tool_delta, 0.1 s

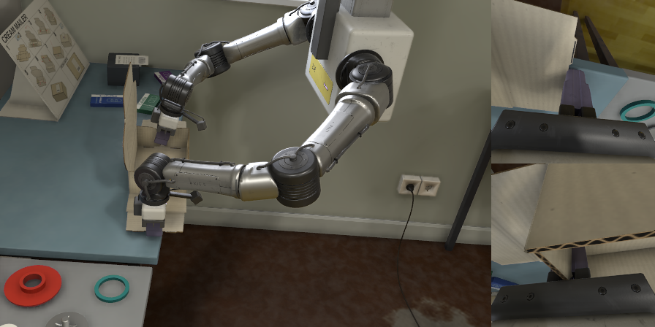R -165 933 1450, -26 97 -2, 7 0 -100, 3. L -134 947 1055, 0 100 -1, 7 -1 -100, 0. Base. Camera 965, 5 57 82, 100 -10 0

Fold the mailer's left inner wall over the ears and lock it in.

R501502502500500500502 L499492473501500500503 B500500500
